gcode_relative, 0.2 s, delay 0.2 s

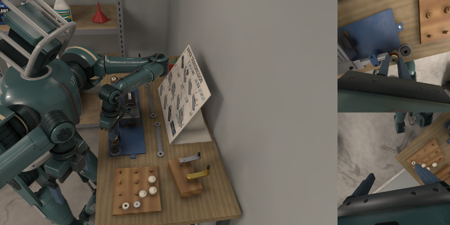R 339 -261 257, -1 0 -100, 0 100 0, 110. L 259 79 94, 0 0 -100, 1 -100 0, 23. Base. Camera 736 -623 928, -26 72 -65, 93 37 4

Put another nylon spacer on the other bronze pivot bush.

T2 G91 G1 X0.6 Y-0.4 Z-6.1 A0.0 B0.0 C0.0 S0.0
